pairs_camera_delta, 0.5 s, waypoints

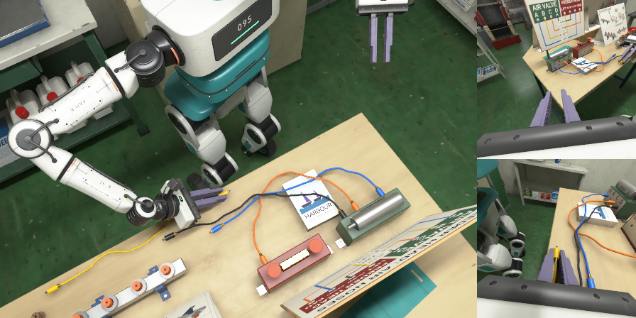R -54 105 1191, 72 -10 69, 48 78 -40, 14. L 392 -279 1135, 3 99 15, -100 2 7, 24. Base. Camera 1136, -7 -42 -91

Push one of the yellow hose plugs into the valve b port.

R: position x=+7 y=-13 z=-26 rotation rx=+0.1 ry=+0.2 rz=+0.4 grip=-13 | L: position x=+0 y=+0 z=+0 | base forward=+0 left=+0 turn_left=+0.0
